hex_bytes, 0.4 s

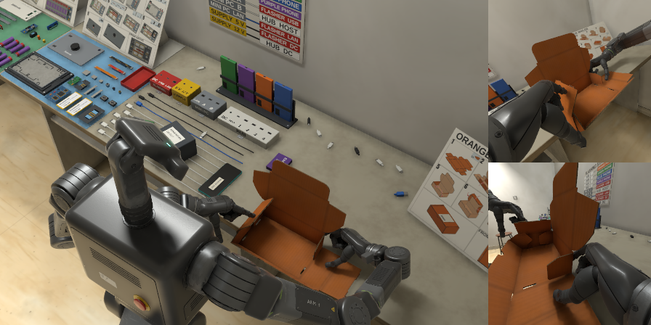R 189 1492 1036, -74 67 8, -20 -33 92, 50, tips 21 3 124, 15 93 125, 6 44 74, -10 40 66, -21 39 60. L -71 1420 1070, 47 87 -15, -81 35 -47, 71, tips 15 11 123, 14 -106 123, 6 -44 74, -10 -40 66, -21 -39 60. Base. Camera 2299, -2 73 68, 100 3 0

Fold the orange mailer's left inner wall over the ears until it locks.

8007FC7FE800800800A407EE7F67FA80D7EE80B8008008008008008008008008008918029429C76876EA46D8008008007FD80D800800800800800800800800800800800800800
